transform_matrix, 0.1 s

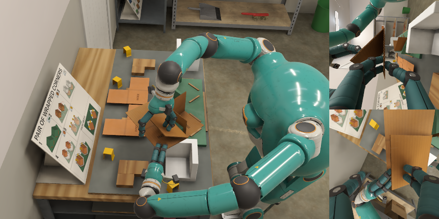R 567 125 304, 18 8 -98, -89 -40 -20, 85, tips 0 -52 146, 12 51 147, -12 51 146. L 543 152 229, -35 -94 0, 0 0 -100, 0, tips 0 7 144, 12 -7 146, -12 -6 145. Base. Camera 687 930 1228, -13 -69 -71, -99 15 4
right matrix: 0.407 -0.895 0.183 0.567 -0.913 -0.399 0.079 0.125 0.002 -0.199 -0.980 0.304; gripper: 0.085; thumb: 0.000 -0.052 0.146; index: 0.012 0.051 0.147; middle: -0.012 0.051 0.146
left matrix: -0.937 0.001 -0.350 0.543 0.350 0.001 -0.937 0.152 0.000 -1.000 -0.001 0.229; gripper: 0.000; thumb: 0.000 0.007 0.144; index: 0.012 -0.007 0.146; middle: -0.012 -0.006 0.145
base: 0.000 0.000 0.000

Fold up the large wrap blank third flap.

right matrix: 0.406 -0.894 0.192 0.578 -0.914 -0.398 0.082 0.129 0.003 -0.208 -0.978 0.289; gripper: 0.084; index: 0.012 0.050 0.147; middle: -0.012 0.048 0.146
left matrix: -0.937 0.003 -0.350 0.543 0.350 0.000 -0.937 0.152 -0.003 -1.000 -0.001 0.229; thumb: 0.000 -0.022 0.126; index: 0.012 0.018 0.132; middle: -0.012 0.017 0.133
